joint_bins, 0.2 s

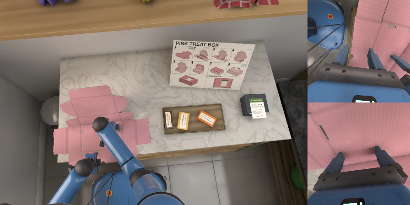R joints -35 12 80 -3 -87 33, 451 33 16, 10 0 -99, -3 100 0, 93. L joints -36 -26 118 -8 -83 -51, 282 103 29, 21 1 -98, 98 5 22, 57. Torso joints 787. Base. Camera 178 -208 1292, 31 -1 -95, -5 -100 0

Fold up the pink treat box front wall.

128 128 128 128 128 128 254 128 130 119 128 135 130 154 128 128 128 128
